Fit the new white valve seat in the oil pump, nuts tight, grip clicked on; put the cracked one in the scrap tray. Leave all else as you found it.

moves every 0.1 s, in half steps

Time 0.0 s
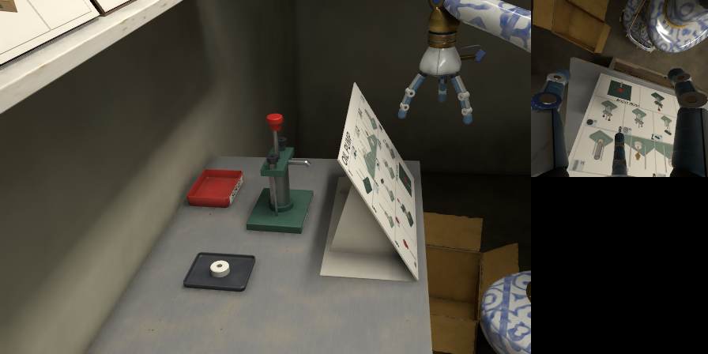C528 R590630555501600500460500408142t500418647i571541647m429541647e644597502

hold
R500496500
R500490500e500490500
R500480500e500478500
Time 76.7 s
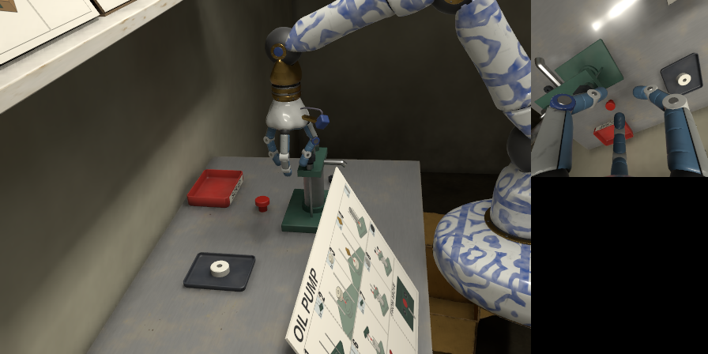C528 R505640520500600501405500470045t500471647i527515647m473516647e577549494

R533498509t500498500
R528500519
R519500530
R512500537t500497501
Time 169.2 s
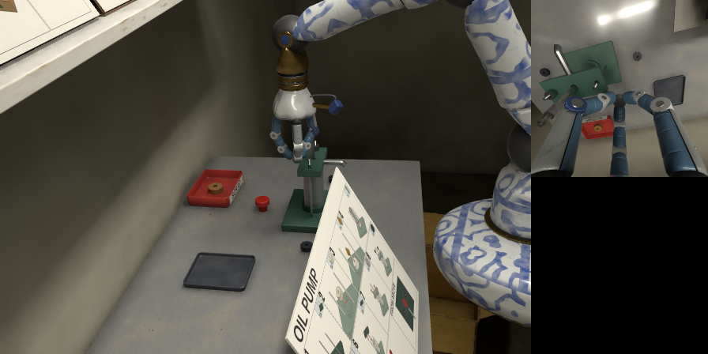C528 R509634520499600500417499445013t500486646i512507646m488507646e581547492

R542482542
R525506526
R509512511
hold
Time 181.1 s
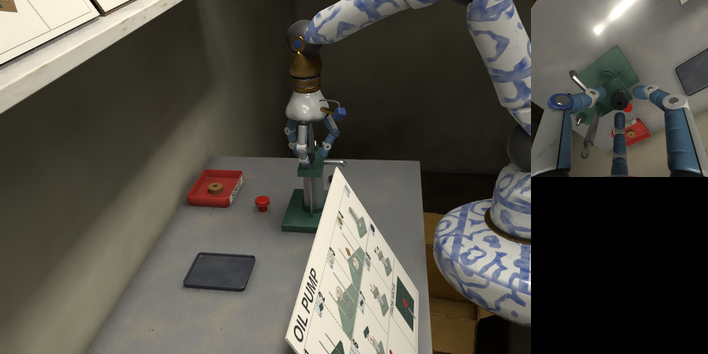C528 R514639527500600500403500475046t500469646i527515647m474516647e582547493

hold
hold
hold
R486500497
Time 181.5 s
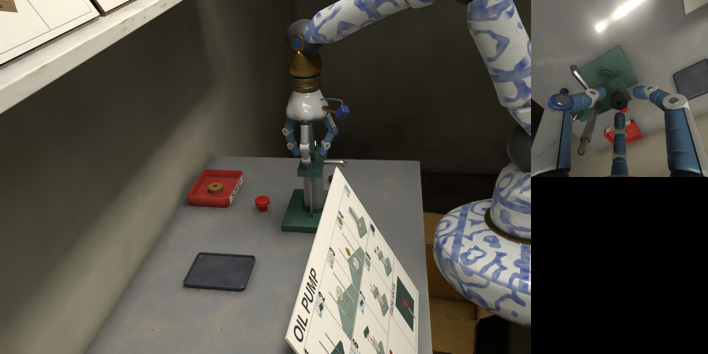C528 R514639527500600500405500468046t500469646i527515647m474516647e582547494

R473502493
R476502482
R487500471
R485500465
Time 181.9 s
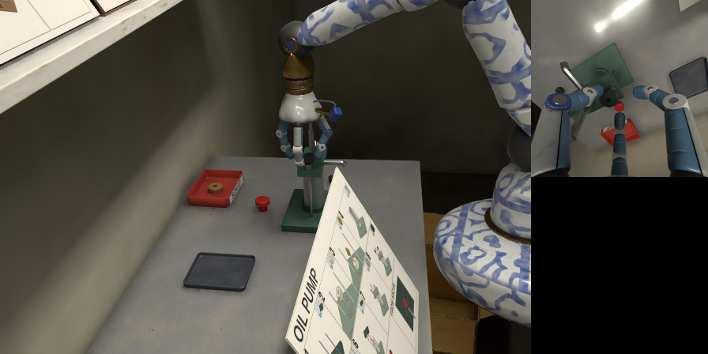C528 R511639524500600500405500469049t500464647i527515647m474516647e580548493

R473500470t500506499
R464500485t500507499e477512490
R462500498t500509498
R465500513
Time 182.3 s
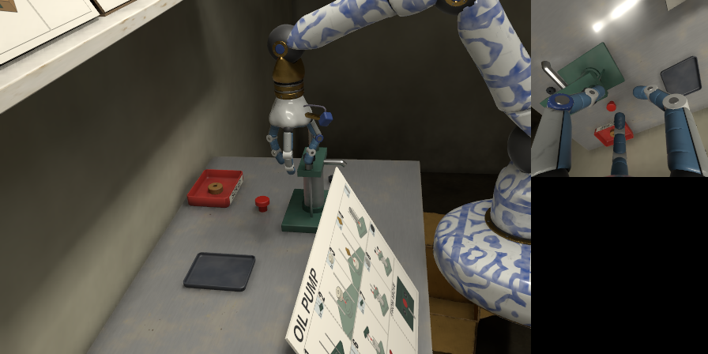C528 R504639520500600500405500469046t500470647i527515647m474516647e576550491

R474502525t500502499
R487500529t500498501
R499500532t500497501
R513498531
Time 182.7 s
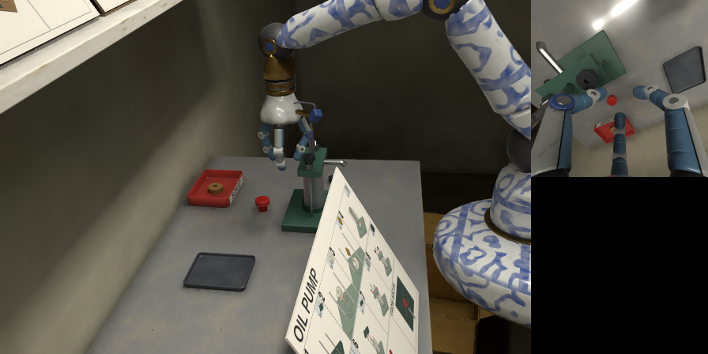C528 R501639526500600500405500469045t500470646i527515647m474516647e572553494

R525500526
R531500513
R534500503
R533500489t500497501
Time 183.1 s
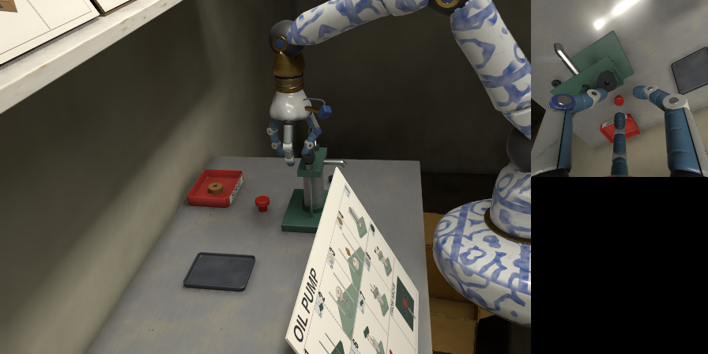C528 R507640529500600500405500469044t500472646i527515647m474516647e576550495

R528498475
R515498464t500497500
R502500460
R487500465t500503499
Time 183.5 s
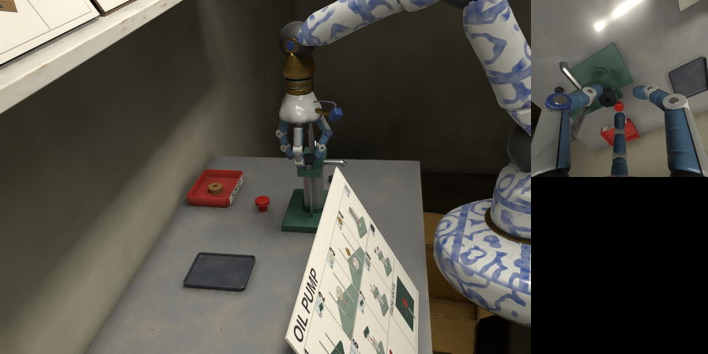C528 R511639524500600500405500469050t500464647i527515647m474516647e580548492

R473500472t500506499
R464500483t500507499
R462500498t500509498
R465500513t500509498
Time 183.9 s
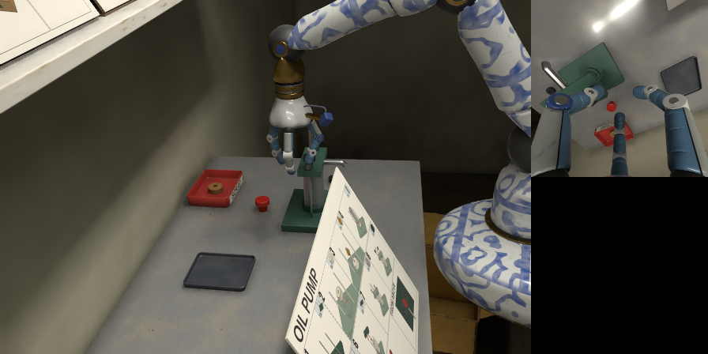C528 R504639520500600500405500469046t500468647i527515647m474516647e576550492

R472500525
R485500530t500500501
R499500532t500497501
R513498531
